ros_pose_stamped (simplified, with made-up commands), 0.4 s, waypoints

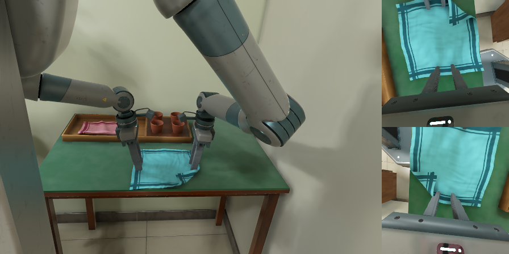R 410 -458 18, 1 12 -99, 100 -10 0, 35. L 429 -255 22, -2 -22 -98, -99 10 0, 36. Base. Camera -385 -221 591, 86 -23 -45, -21 -97 9
right_pose: {position: {x: 0.4096, y: -0.4583, z: 0.0179}, orientation: {x: -0.740, y: -0.670, z: -0.044, w: 0.039}}
right_gripper: {position: 0.0350}
left_pose: {position: {x: 0.4291, y: -0.2550, z: 0.0215}, orientation: {x: 0.666, y: -0.738, z: 0.073, w: 0.081}}
left_gripper: {position: 0.0359}
base: {forward: 0.0000, left: 0.0000, turn_left: 0.000}

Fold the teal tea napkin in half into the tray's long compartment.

right_pose: {position: {x: 0.4091, y: -0.4572, z: 0.0159}, orientation: {x: -0.740, y: -0.671, z: -0.042, w: 0.036}}
left_pose: {position: {x: 0.4290, y: -0.2559, z: 0.0150}, orientation: {x: 0.666, y: -0.738, z: 0.073, w: 0.081}}
base: {forward: -0.0001, left: 0.0000, turn_left: 0.000}
